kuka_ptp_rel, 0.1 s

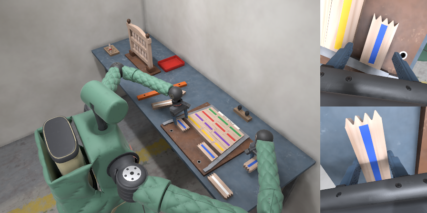R joints 85 54 -90 102 -95 86 45, 784 -308 802, 0 0 -100, -7 100 0, 54. L joints 72 60 -79 130 83 -78 -13, 593 192 807, 4 -24 -97, -99 -16 0, 84. Torso joints 538. Camera -50 -843 2068, 32 66 -68, 88 -48 -6

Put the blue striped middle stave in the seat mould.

R: PTP_REL {A1 0.28, A2 -1.05, A3 -0.12, A4 1.87, A5 -0.03, A6 0.43, A7 -3.93}
R: GRIP(41.3)
L: PTP_REL {A1 0.75, A2 0.93, A3 -0.45, A4 -0.65, A5 -1.10, A6 -0.71, A7 6.36}
